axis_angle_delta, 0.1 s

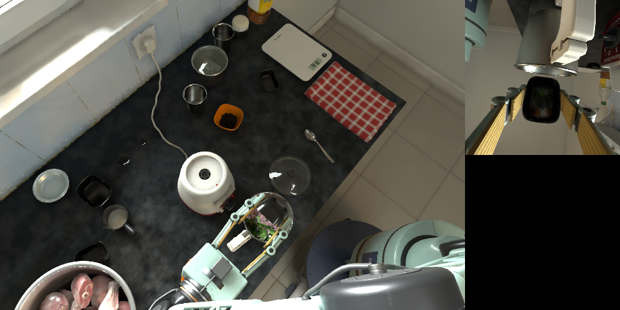R 527 -136 192, -69 -70 -19, 72 -70 0, 72. Base. Camera 654 7 966, -5 -36 -93, -100 3 4

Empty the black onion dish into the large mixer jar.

position: -0.3 -0.4 0.3; rotation: 0.72 -0.69 0.00 6.6; gripper: 6.8
base: 0.0 0.0 0.0
